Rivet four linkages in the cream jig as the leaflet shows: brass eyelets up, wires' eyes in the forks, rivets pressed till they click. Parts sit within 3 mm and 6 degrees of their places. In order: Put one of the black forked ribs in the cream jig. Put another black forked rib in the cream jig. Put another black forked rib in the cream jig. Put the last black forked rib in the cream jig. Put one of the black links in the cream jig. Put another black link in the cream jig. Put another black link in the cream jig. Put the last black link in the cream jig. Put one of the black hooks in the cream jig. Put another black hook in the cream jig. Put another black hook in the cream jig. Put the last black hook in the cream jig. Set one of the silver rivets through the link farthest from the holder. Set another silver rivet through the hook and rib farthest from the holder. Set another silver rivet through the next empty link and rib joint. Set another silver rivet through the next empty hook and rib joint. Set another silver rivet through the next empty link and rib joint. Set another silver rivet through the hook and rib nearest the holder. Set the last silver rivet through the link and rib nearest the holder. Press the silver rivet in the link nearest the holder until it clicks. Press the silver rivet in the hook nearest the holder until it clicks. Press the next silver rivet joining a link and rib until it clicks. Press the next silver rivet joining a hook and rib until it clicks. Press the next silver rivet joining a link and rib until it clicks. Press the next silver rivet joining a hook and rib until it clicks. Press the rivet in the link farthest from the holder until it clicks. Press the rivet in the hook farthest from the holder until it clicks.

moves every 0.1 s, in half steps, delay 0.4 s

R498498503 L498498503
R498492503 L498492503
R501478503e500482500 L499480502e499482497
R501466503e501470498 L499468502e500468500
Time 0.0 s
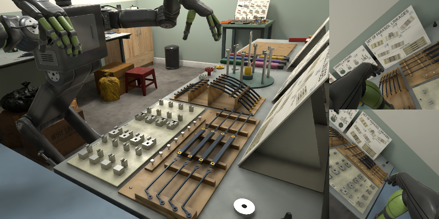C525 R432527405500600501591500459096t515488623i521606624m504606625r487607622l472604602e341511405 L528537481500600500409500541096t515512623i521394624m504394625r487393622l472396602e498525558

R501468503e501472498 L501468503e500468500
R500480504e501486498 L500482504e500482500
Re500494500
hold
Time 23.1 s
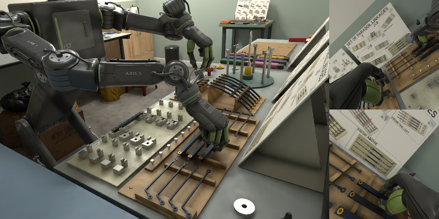C525 R527597396500600500583500444007t515535624i523557625m506557625r490540562l479539556e430542411 L526560468500600500416500554014t515468624i524439625m506439625r490460566l479461559e505539553

R418490551
R416496555e448512462
R415500557r499501499l500501499e454508468
R415500557e457510474
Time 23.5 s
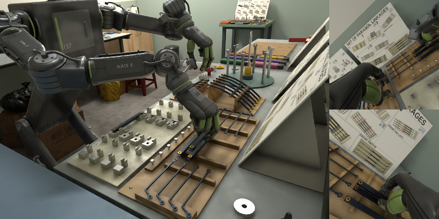C525 R519591401500600500583500444007t515535624i523556625m506557625r491540559l479540553e424541404 L526560468500600500416500554014t515468624i524439625m506439625r490460566l479461559e505539553

R415500557e461512479
R416500555502498501500r500502499l500501499
R416502555
R418502556
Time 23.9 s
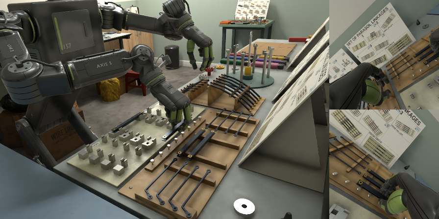C525 R502590413500600499583499444007t515535624i523556625m506557625r490541557l479540552e412544395 L526560468500600500416500554014t515468624i524439625m506439625r490460566l479461559e505539553

R423506552
R432512543e484514500
R454518531e490510501
R475520518
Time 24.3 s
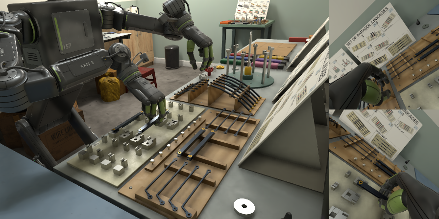C525 R484590424500600500583500445007t515535624i523556625m506557625r490543556l478542551e403547390 L526560468500600500416500554014t515468624i524439625m506439625r490460566l479461559e505539553

R488514509
hold
hold
hold
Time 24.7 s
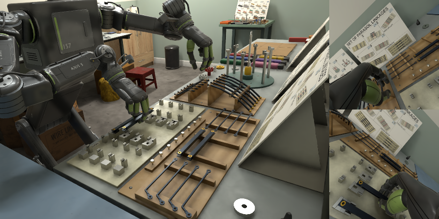C525 R472593433500600500583500445007t515535624i523556625m506557625r490543556l478542551e399550390 L526560468500600500416500554014t515468624i524439625m506439625r490460566l479461559e505539553

hold
hold
R500498500
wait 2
R499498502
hold
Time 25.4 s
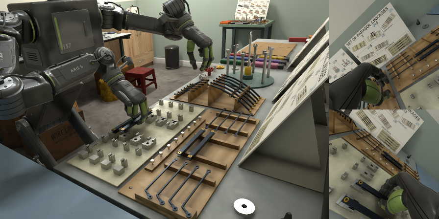C525 R471595433499600500583500445007t515535624i523556625m506557625r490543556l478542551e399551390 L526560468500600500416500554014t515468624i524439625m506439625r490460566l479461559e505539553

hold
R500506500
R501514498500502500500
R500518500
R499516502
R500508504
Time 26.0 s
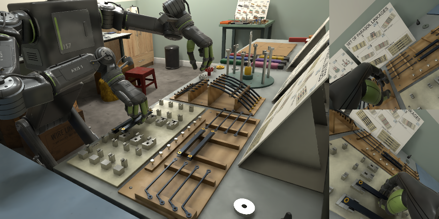C525 R471595433499600500583500445007t515535624i523556625m506557625r490543556l478542551e399551390 L526560468500600500416500554014t515468624i524439625m506439625r490460566l479461559e505539553

hold
R501500503
hold
R499500502
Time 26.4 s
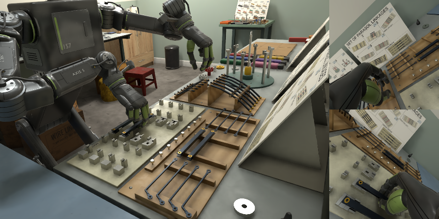C525 R472599433499600500583501444007t515535624i523556625m506557625r490543556l478542551e399553391 L526560468500600500416500554014t515468624i524439625m506439625r490460566l479461559e505539553

hold
Rt502509497i499495498m500496498
Rt501503499i500498499m500499499
Rt500499500i500501500m500501500
Rt500497500i500503500m500503500
Ri500503500m500503500
hold
R499496502t500501500i500503500m500503500r500499502l500499501
R497486501t500500501r500498504l500499504
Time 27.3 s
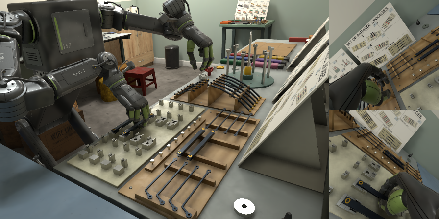C525 R472599434499600500583500444008t515533624i524557625m506557625r490543556l478542551e399553391 L526560468500600500416500554014t515468624i524439625m506439625r490460566l479461559e505539553

R501472498i500502501m500502501r500499503l500499503
R510464492i500502501r500499506l501499505
R523464486r500499505l500500503
R544472468r500500504l500500503e518474497
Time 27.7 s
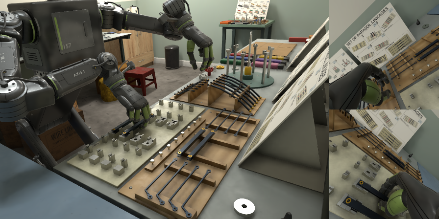C525 R472599434499600500583501444014t515531624i524560625m506560625r490543556l478541551e399553391 L526560468500600500416500554014t515468624i524439625m506439625r490460566l479461559e505539553

R567482454r500500502l500500502e522474499
R577490446r500500502e525480505
R580494443
R580498443l500500501
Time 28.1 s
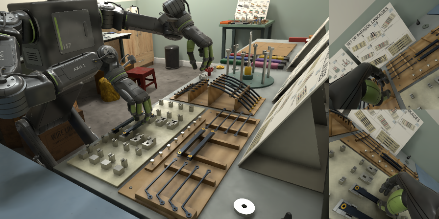C525 R474592432499600500583501444016t515531625i523563626m506563626r490541562l478540556e401550391 L526560468500600500416500554014t515468624i524439625m506439625r490460566l479461559e505539553

R579498445498498499500r500500501
R580496443
R582498444l501499501
R576502447e547484530
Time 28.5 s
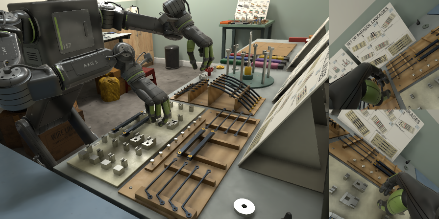C525 R491590421499600500583501444016t515531625i523563626m506563626r490541565l478540558e406546392 L526560468500600500416500554014t515468624i524439625m506439625r490460566l479461559e505539553

R564506455
R546510467
R527514481
R512508491
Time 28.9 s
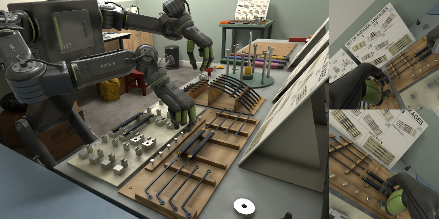C525 R509590408499600500583501445016t515531625i523563626m506563626r490541566l478540559e415543397 L526560468500600500416500554014t515468624i524439625m506439625r490460566l479461559e505539553

hold
R497498501
hold
hold
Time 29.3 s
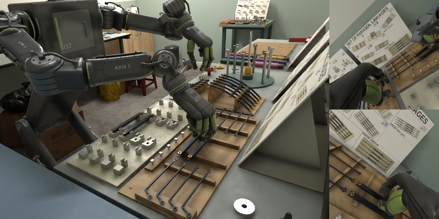C525 R519593401499600500583501445016t515531625i523563626m506563626r490540566l479539560e423542403 L526560468500600500416500554014t515468624i524439625m506439625r490460566l479461559e505539553

hold
R498514499
R499528497
R498528499
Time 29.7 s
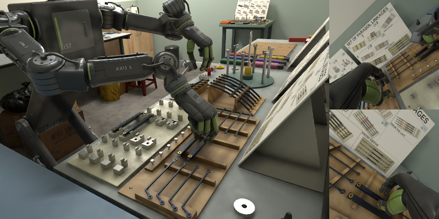C525 R520593400499600500583500445016t515531625i523563626m506563626r490540566l479539560e423542403 L526560468500600500416500554014t515468624i524439625m506439625r490460566l479461559e505539553

R500516500501500498500
R497508501
hold
hold
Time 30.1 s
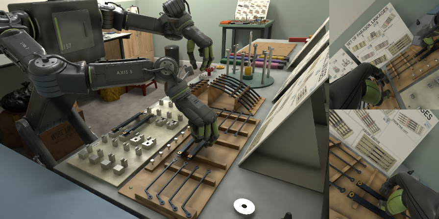C525 R520597400499600500583500445016t515531625i523563626m506563626r490540566l479539560e423543404 L526560468500600500416500554014t515468624i524439625m506439625r490460566l479461559e505539553

R498496499
Rt500506500i500494500m500494500
hold
R497498501t500506500i500494500m500494500
Rt500502499m500499499
Rt501508497i499496498m500497498r500500499l500500499
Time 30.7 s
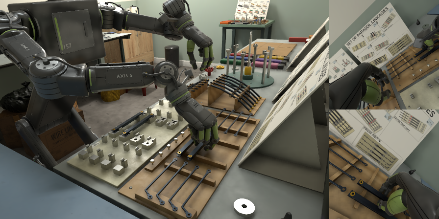C525 R520599400500600500583500445016t515531625i523563626m506563626r490540566l479539560e423545404 L526560468500600500416500554014t515468624i524439625m506439625r490460566l479461559e505539553

Rt502513496i499494498m500494497r500500497l500500498
R497496501t502517494i499493497m500492496l501500497
R497486501r500500497
R497472501r500500497l501501497
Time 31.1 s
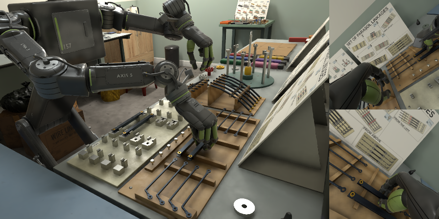C525 R520599400500600500583500445009t515534625i524558626m506558626r490540566l479539560e423545404 L526560468500600500416500554014t515468624i524439625m506439625r490460566l479461559e505539553

R486464508i498492497
R471462518t502514495r500500497l500500498
R447470534r500500497l500500498e468492467
R427480548
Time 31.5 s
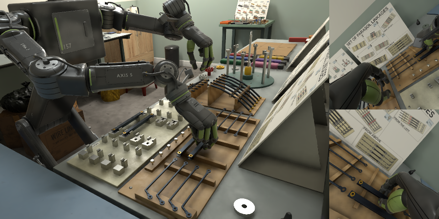C525 R520598400500600500583500445006t515536624i524558626m507558625r490540563l479539557e423544404 L526560468500600500416500554014t515468624i524439625m506439625r490460566l479461559e505539553

R419490554m499493497r499501497l500501498
R415496557
R412500557
R414502558t501515495r500501499l500501499e465510481
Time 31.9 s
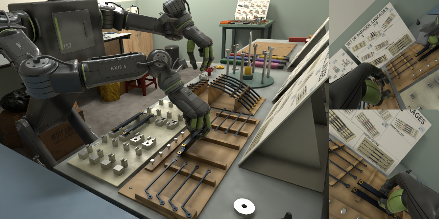C525 R514591404500600500583500445006t515536624i524558625m507558625r491540560l479540554e418542399 L526560468500600500416500554014t515468624i524439625m506439625r490460566l479461559e505539553

R419506554501500503500e472510488
R429510549e476514493
R449516535r500501499e483514497
R470520519
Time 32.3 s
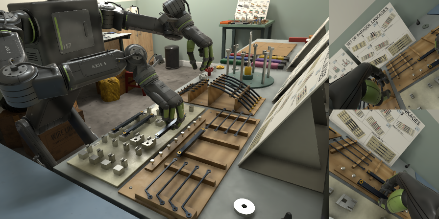C525 R497590416501600500583499445006t515536624i524558625m506558625r490541557l479541552e408546393 L526560468500600500416500554014t515468624i524439625m506439625r490460566l479461559e505539553

R488514509
hold
hold
hold
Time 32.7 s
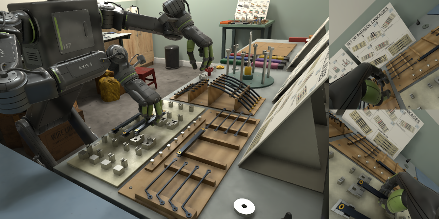C525 R482592426500600500583500445006t515536624i524558625m506558625r490542557l478541551e402548391 L526560468500600500416500554014t515468624i524439625m506439625r490460566l479461559e505539553

R498506499
R498516499
R498518499
R500516500
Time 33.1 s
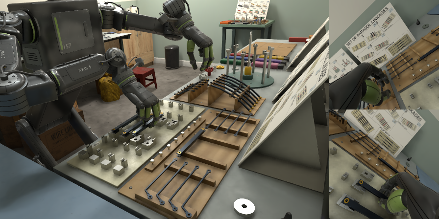C525 R481595427499600500583501445006t515536624i524558625m506558625r490542556l478541551e402549391 L526560468500600500416500554014t515468624i524439625m506439625r490460566l479461559e505539553

R501508503
R500502504
R500502504
hold
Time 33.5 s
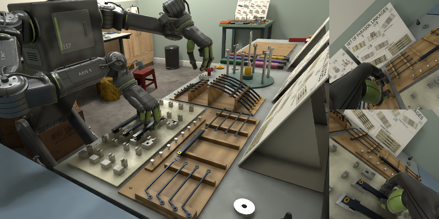C525 R481598427499600500583501445006t515536624i524558625m506558625r490542556l478541551e401551391 L526560468500600500416500554014t515468624i524439625m506439625r490460566l479461559e505539553

hold
Rt501511497i499494498m500495498
Rt500504499i500498499m500498499
Rt500499500i500501500m500501500
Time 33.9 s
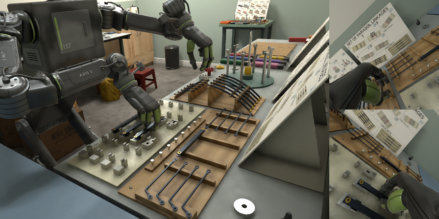C525 R481599427499600500583501445006t514536624i523558625m506558625r490542556l478541551e402551392 L526560468500600500416500554014t515468624i524439625m506439625r490460566l479461559e505539553

Rt500497500i500503500m500503500
Rt500496500i500504500m500504500
hold
Rr500499502l500499502
Rt501499500i500501500
R500496500r500498506l500498505
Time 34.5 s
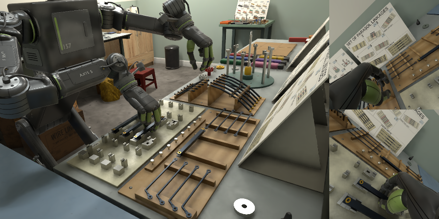C525 R481599427499600500583501445010t514534625i524559626m506559625r490542556l478541551e402551392 L526560468500600500416500554014t515468624i524439625m506439625r490460566l479461559e505539553

R500486500r500499504l500499503
R501472498
R510464492r500500502l501500502
R525464482r500500502
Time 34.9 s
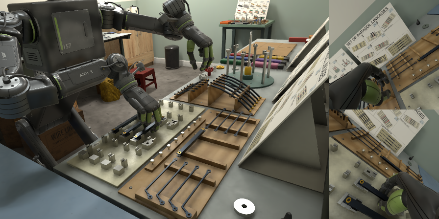C525 R481599428499600500583501445016t514531625i524562625m506562625r490541558l478541553e402551392 L526560468500600500416500554014t515468624i524439625m506439625r490460566l479461559e505539553

R548472466r500500502
R570482449r500500502l500500502e529476506
R581490441r500500502e535478512
R584496441r500500502e540484519
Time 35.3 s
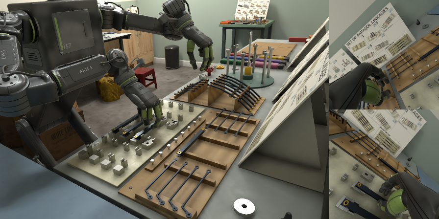C525 R482594427499600500583501445016t515531624i524562625m506562625r490540562l478540556e403549391 L526560468500600500416500554014t515468624i524439625m506439625r490460566l479461559e505539553

R578500444l500500501e540488524
R570504449e540490526
R550510462
R529514478
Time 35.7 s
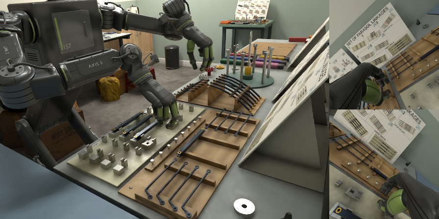C525 R496590417499600500583501445016t515531624i524563625m506562625r490540565l478539559e409545393 L526560468500600500416500554014t515468624i524439625m506439625r490460566l479461559e505539553

R511508490
R501502498
hold
hold
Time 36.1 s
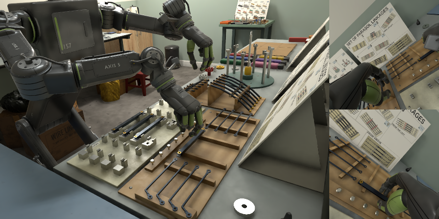C525 R511592406499600500583501445016t515531624i524563625m506563625r490540566l478539559e417543398 L526560468500600500416500554014t515468624i524439625m506439625r490460566l479461559e505539553

R499502497
R502508497
R501514498
R497518501
R496518500
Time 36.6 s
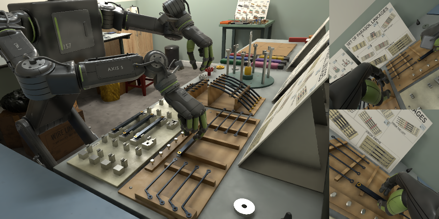C525 R513593405499600500583501445016t515531624i524563625m506563625r490540566l478539559e418543399 L526560468500600500416500554014t515468624i524439625m506439625r490460566l479461559e505539553

R497516501
R499508502
hold
R497498501
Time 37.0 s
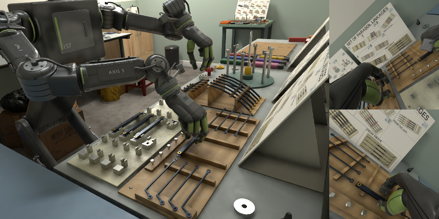C525 R514596404499600500583501445016t515531624i524563625m506563625r490540566l478539559e418544400 L526560468500600500416500554014t515468624i524439625m506439625r490460566l479461559e505539553

hold
hold
hold
Rt500505500i500495500m500495500
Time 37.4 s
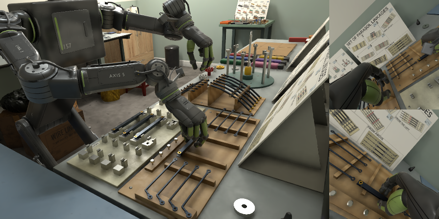C525 R514599404499600500583501445016t515531624i524563625m506563625r490540566l478539559e418546400 L526560468500600500416500554014t515468624i524439625m506439625r490460566l479461559e505539553

hold
Rt500505500i500495500m500495500
Rt500503500i500494500m500494500
Rt500504499i500498499m500498499
Rt501510496i499496498m500496497r500500498l501500498
Rt502516494i498495497m499495496r500500497
Rl501500497
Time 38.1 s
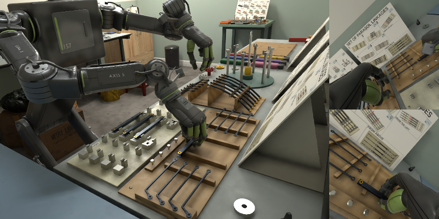C525 R513599404499600500583501445009t515534625i524559626m506559626r490540566l478539559e418546400 L526560468500600500416500554014t515468624i524439625m506439625r490460566l479461559e505539553

R498490499i499493497m499493497r500500497
R497478501t501513496r500500497l501500498
R491466507l500500498
R478462513i498493498r500500497l500500498
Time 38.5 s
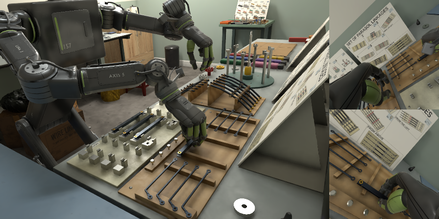C525 R513599404499600500583501445007t515535624i524558625m506558625r490540564l479539558e418546400 L526560468500600500416500554014t515468624i524439625m506439625r490460566l479461559e505539553

R456466527
R433478546r500501497l500501498e465498472
R418492556
R418502556
